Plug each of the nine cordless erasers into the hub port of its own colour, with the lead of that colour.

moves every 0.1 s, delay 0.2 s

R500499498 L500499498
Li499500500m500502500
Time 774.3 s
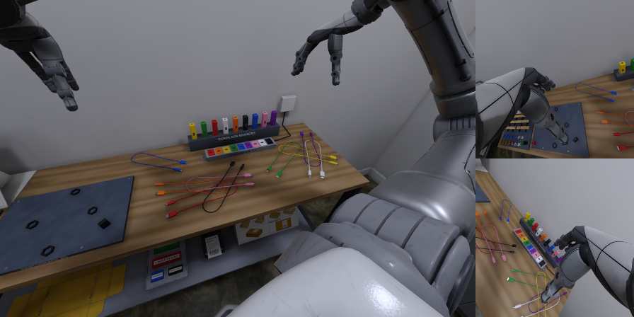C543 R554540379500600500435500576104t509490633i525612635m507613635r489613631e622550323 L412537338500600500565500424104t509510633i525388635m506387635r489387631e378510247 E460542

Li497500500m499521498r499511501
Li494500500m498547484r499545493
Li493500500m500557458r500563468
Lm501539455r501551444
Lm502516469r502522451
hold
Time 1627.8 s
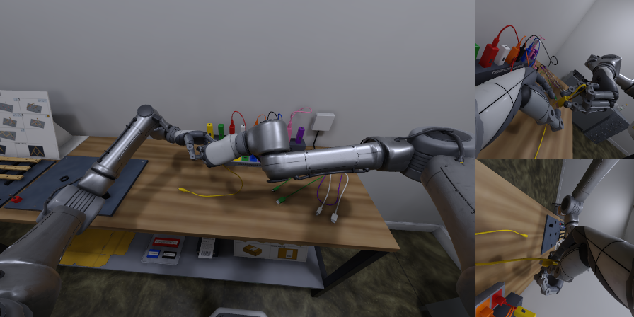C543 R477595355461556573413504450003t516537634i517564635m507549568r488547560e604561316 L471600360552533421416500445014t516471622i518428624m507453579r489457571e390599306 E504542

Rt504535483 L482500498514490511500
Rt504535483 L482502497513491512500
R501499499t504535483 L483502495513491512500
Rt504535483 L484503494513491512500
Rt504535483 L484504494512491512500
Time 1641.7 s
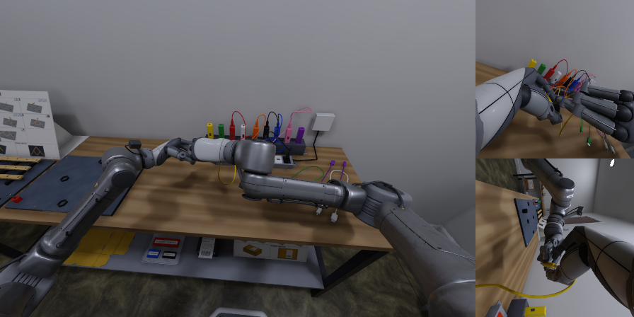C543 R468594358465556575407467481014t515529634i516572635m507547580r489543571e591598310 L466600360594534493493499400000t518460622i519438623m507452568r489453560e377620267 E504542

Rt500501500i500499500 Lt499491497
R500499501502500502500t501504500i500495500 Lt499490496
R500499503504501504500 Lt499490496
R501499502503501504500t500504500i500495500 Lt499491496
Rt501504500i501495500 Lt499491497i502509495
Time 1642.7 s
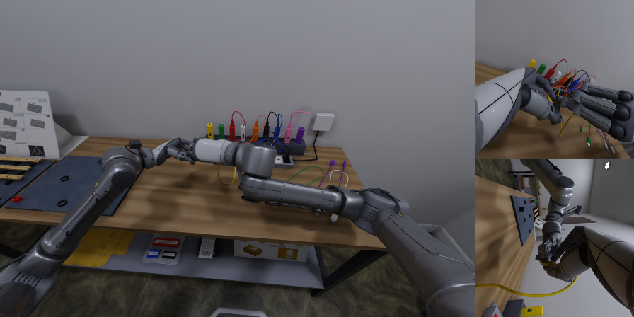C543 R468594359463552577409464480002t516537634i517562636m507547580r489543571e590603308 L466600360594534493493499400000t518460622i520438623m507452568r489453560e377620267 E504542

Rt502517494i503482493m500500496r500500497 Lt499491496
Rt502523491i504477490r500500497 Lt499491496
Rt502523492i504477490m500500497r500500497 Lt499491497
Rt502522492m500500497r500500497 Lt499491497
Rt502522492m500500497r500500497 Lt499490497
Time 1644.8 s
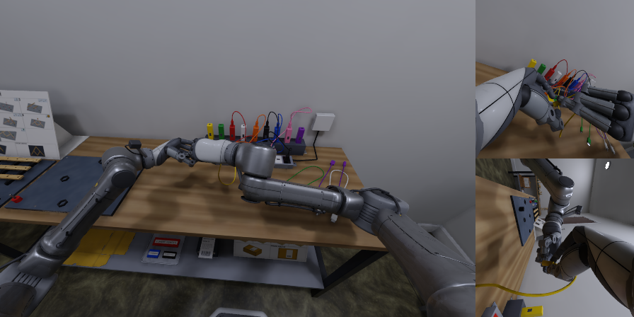C543 R468594359463552577409464481000t517538634i517560636m507549568r489547560e590603308 L466600360594534493493499400014t516471622i518428624m506454579r489456570e376620267 E504542

Rt502522491 L456492502
R503493505500500498500t502522492 L451493503
R505486515499500495500t502522492 L450494503
R504484531497500492500t502522492 L449495503
R501486546496500490500t502522492 L449496504
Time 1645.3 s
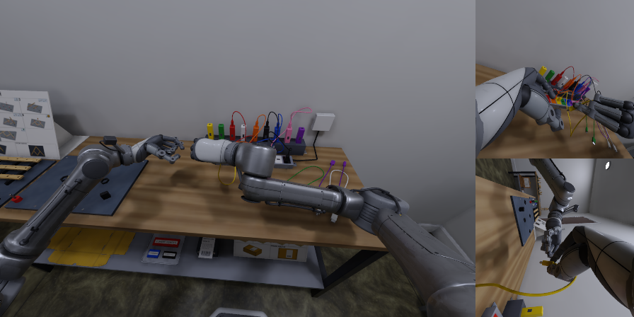C543 R469592362465553577408467481000t517538634i517560636m507549568r489547560e591597311 L443597362594534493493499400014t516471622i518427624m506454580r489456571e365610261 E504542

R498489556496500489500t502522492 L449497504
R497491558496500489500t502522491 L449497503
R497494558496500490500t502522491 L450497502
R497496558496500490500t502523492i504477490 L450497502
R497501558496500490500t502522492 L450497503
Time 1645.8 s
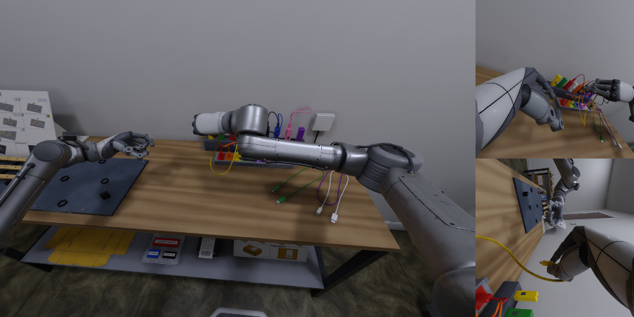C543 R468588386474563573403481482000t517538634i517560636m507549568r489547560e585566324 L419596363594534493493500400014t516471622i518427624m506454580r489456571e361605257 E504542

R498504558497500490500t502522492 L450497503
R498506549497501492500t502522491i502476489 L458498502
R499508538498501493500t502522491 L469498502
R500511525499500495500t502522491 L483498500
R501512516t502522492
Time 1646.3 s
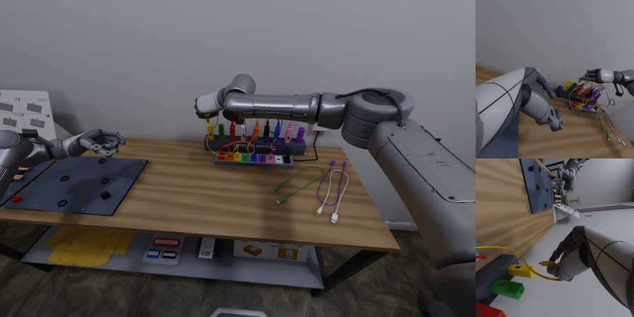C543 R467591416486571569401497483000t517539634i520560636m507549568r489547560e564545328 L394595365594534493493500400014t516471622i518427624m506454580r489456571e360601259 E504542

R501509507500500499500t502522492
Rt502522492
Rt502522492
Rt502523491 L501499499
Rt502523491
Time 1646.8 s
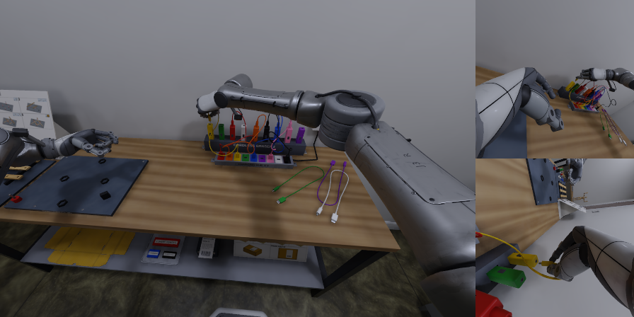C543 R467594420487572568401499483000t517538634i520560636m507549568r489547560e558548328 L392595365594534493493499400014t516471622i518427624m506454580r489456571e359600259 E504542

Rt502523491
Rt502523491
R501498498t502523491
Rt502523491
Rt502523491
Rt502523491
Rt502523491
R501499498500501500500t502523491
R500501497500503502500t502523491
R500503496501503503500t502523491e501500500
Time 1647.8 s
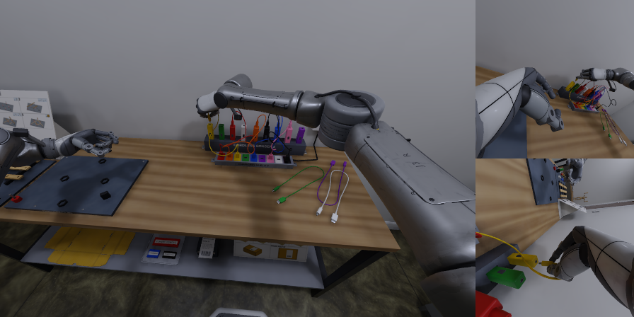C543 R467594420488572568401499484000t517538634i520560636m507549568r489547560e558548328 L392595365594534493493499400014t516471622i518427624m506454580r489456571e359600259 E504542

R501504496501502502500t502523491
R501503498t502523491
R501503498t502523491
R501503498t502523491
R501503497t502523491
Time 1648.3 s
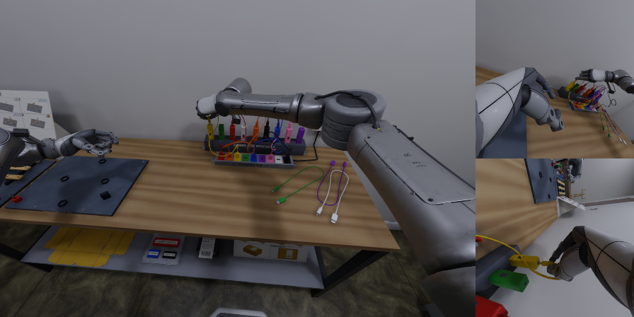C543 R467597420488571569401497486000t517538634i520560636m507549568r489547560e559548328 L392595365594534493493499400014t516471622i518427624m506454580r489456571e359600259 E504542

R501504497t502522492
R501503498t502522492
Rt502523492
Rt502523492
Rt502523491
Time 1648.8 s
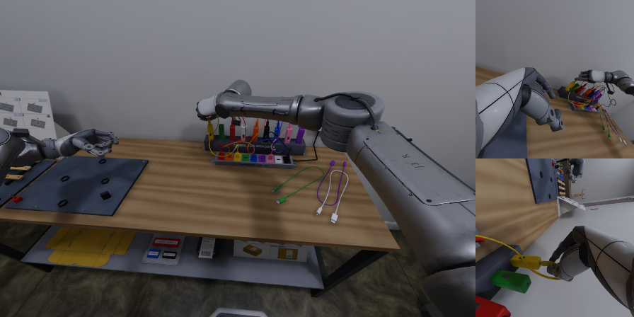C543 R467598420488571569401497486000t517538634i519560636m507549568r489547560e559548329 L392595365594534493493499400014t516471622i518427624m506454580r489456571e359600260 E504542

Rt502523491
R502502498t504529487i504470485
R503504498t503531486i504468484
R504506498t504531486i505468483
R503507499t503531486
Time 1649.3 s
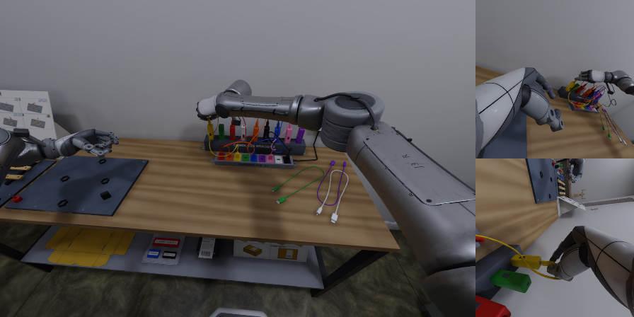C543 R467598420488571569401497486000t517539634i518560636m507549568r489547560e559549329 L392595366594534493493499400014t516471622i518427624m506454580r489456571e359600260 E504542

R503508499t504531486
R502509499t504532486i507467483
R502510499t504532485
R502512500t504532485
R502510500t504532485
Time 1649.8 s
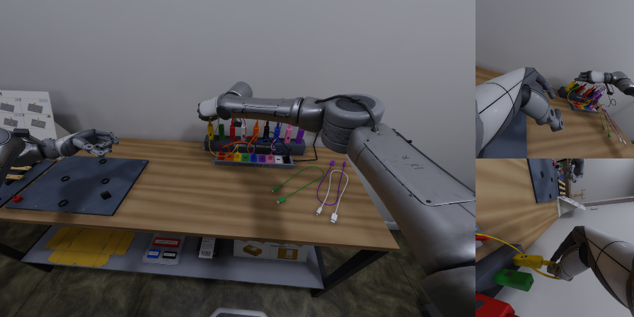C543 R468600421488571570401496486000t517539634i517560636m507549568r489547560e560550329 L392595366594534493493499400014t516471622i518427624m506454580r489456571e359600260 E504542

Rt504532486
R501508498t504531486
R501506499t504531486
R501505499t504532486
R501505498t504532486
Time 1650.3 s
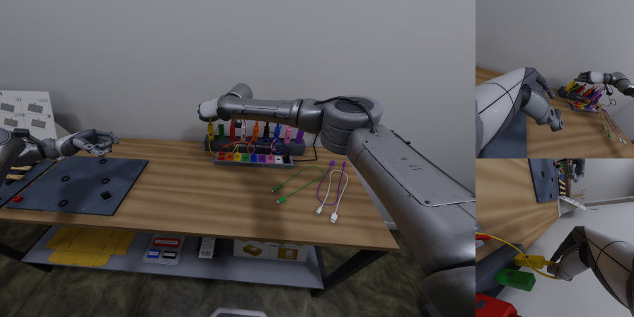C543 R468600421488571570401496486000t517539634i517560636m507549568r489547560e560550329 L392595366594534493493499400014t516471622i518427624m506454580r489456571e359600260 E504542

R501505498t504532486
Rt504532486
Rt504532485
R501504498t503530486i506469484r500499500
R500501497t501518493i503482492m500500502r500498504
R500500497t499500499i500501498m500499508r500499505
R500499497t499491500i499511500m500499511r500497508
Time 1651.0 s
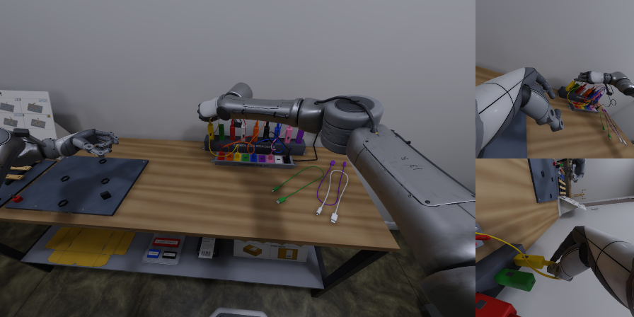C543 R468599420488571569401497486000t517539634i517560636m507548568r489546561e560550329 L392595366594534493493499400014t516471622i518427624m506454580r489456571e359600260 E504542

Rt499490500i499512500r500499506
R501497497t499491501i499510501m500499504r500499505
R502495496t499497500i499503500m500500502r500500503
R502494494
R502491491t500501500i500499500
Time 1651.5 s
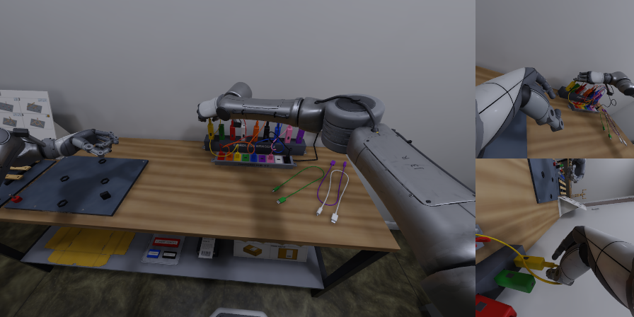C543 R467599419488571569401497486015t515529634i516573636m507547579r489544570e560549328 L392595365594534493493499400014t516471622i518427624m506454580r489456571e359600259 E504542

R503486485499500500500e509488499
R505479479496500500500e511480499
R506470472490500499500
R506465469486500498500
R504469472485500497500
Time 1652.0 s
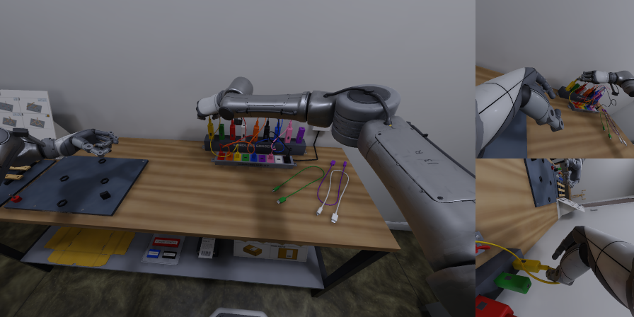C543 R469591412489575565401496487014t515529634i516572636m507547580r489544571e566541328 L392595365594534493493499400014t516471622i518427624m506454580r489456571e359600259 E504542

R504476479487500497500
R503483484490499498500
R503488488494499499500
R502493493497500500500
hold
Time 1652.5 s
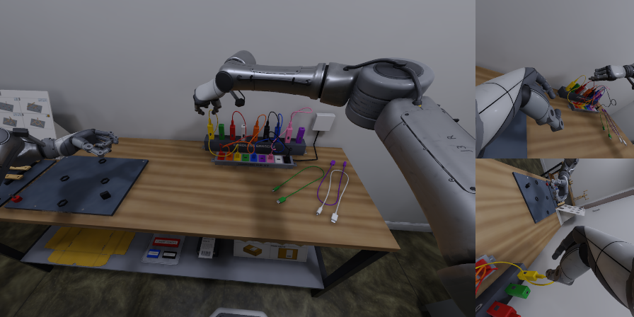C543 R471581402491586550401498487014t515529634i516572636m507547580r489544571e568532326 L392595365594534493493499400014t516471622i518427624m506454580r489456571e359600260 E504542

hold
hold
hold
R513497492t500499500i500501500 L515499497501503501500t500499500i499501500
R527496485501499500500e529494495 L531500495501506503500
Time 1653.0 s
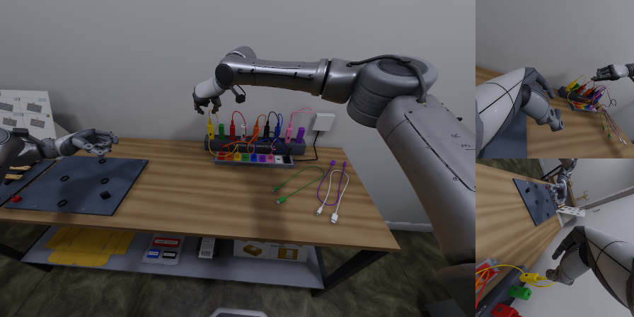C543 R471580401491587549401497487014t515529634i516572636m507547580r489544571e568532326 L392595365594534493493499400014t516471622i518427624m506454580r489456571e359600259 E504542

R542494479502498501500e545490490 L547501493501509504500i500501500
R550494475502497501500 L556501492501511505500
R552495473502497501500 L559503492501512506500
R552496473502497500500 L560503492502513507500
R552497473502497500500e551498476 L559503493502514507500
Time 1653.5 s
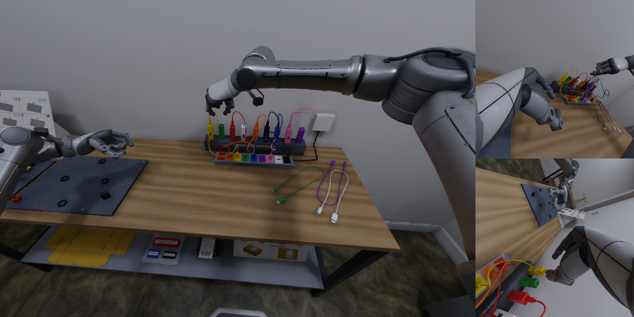C543 R487578393489585551401497484015t515529634i516573636m507547580r489544571e591528320 L411596363590540481479500402013t516470622i518428624m506454580r489456571e361602263 E504542

R553496473503497500500e549497473 L560503492502515507500
R554498473503497501500e548500470 L561503492503516507500
R554499474503496501500 L561504492504517508500
R554499474503496501500 L560504492505518507500
R554500474503496500500 L558504492505518507500
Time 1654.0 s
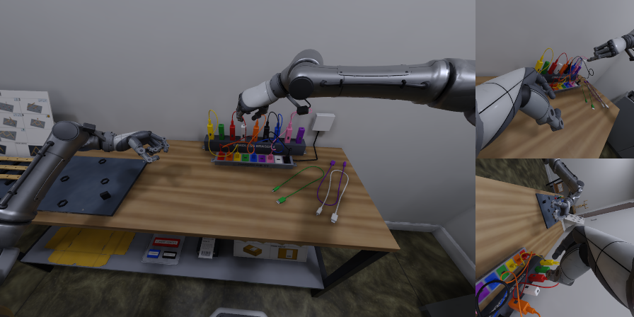C543 R516576379485582556402497478015t515529634i516573636m507547580r489544571e617527305 L444600358574553458451499413013t516470622i518428624m506454580r489456571e368603278 E504542

R554501474503496500500 L555503492506518507500
R554502475503496501500e535506459 L552503493507518507500
R554503476503496501500e532507458 L550504493507518507500
R554504476503496501500e529507457 L549504493507518506500
R554506476503495500500e526506456 L546504493508518505500
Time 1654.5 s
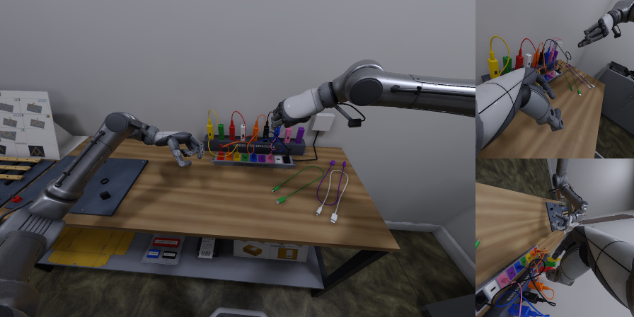C543 R540577368481578560404497473015t515529634i516573636m507547580r489544571e637530283 L468602354553565445428500431013t516470622i518428624m506454580r489456571e381602297 E504542

R554506477504495500500 L544504493508518505500
R554507477504495501500 L542504493508518505500
R554508478504496501500 L540504493508518504500
R553510479503496501500 L537505493509518503500
R553511480503496500500e508497466 L536505493509518502500
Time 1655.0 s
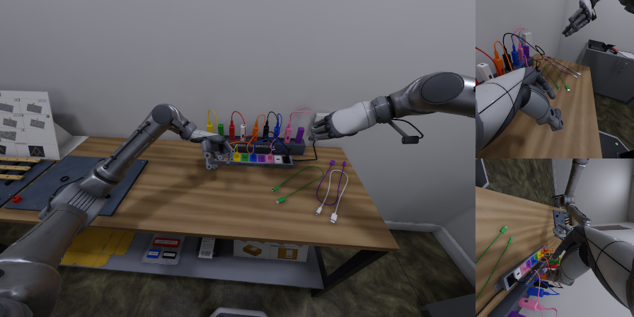C543 R567580356475573563406498465015t515529634i516573636m507547580r489544571e649533260 L490606351527576441409499458013t516470622i518428624m506454580r489456571e399600313 E504542

R553513480504496500500e505496471 L535505493509518502500
R552513481504496501500e504497473 L533505493509518502500
R544513483503496501500e502498483 L532505493510518501500
R535510487502497500500e501498489 L530505494510518500500
R525508491e501501495 L528505494509518499500
